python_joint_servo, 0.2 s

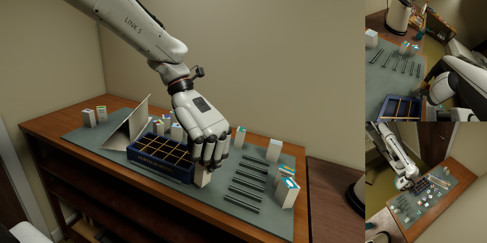R joints 1 4 116 -63 90 94, 483 -145 101, 0 0 -100, -30 -95 0, 11, tips 21 43 176, 22 89 178, 9 62 99, -14 57 88, -30 56 79. Torso joints 412. Base. Camera 80 -277 436, 79 40 -46, 47 -88 5
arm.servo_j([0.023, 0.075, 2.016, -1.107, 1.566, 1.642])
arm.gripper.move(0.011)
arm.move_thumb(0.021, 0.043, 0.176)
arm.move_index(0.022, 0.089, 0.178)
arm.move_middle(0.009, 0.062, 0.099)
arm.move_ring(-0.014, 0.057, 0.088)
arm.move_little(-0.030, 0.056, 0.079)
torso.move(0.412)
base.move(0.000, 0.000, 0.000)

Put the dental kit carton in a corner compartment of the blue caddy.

arm.servo_j([0.011, 0.025, 1.986, -1.123, 1.617, 1.542])
arm.gripper.move(0.000)
arm.move_thumb(0.022, 0.053, 0.174)
arm.move_index(0.023, 0.081, 0.175)
arm.move_middle(0.009, 0.062, 0.095)
arm.move_ring(-0.015, 0.058, 0.084)
arm.move_little(-0.030, 0.057, 0.076)
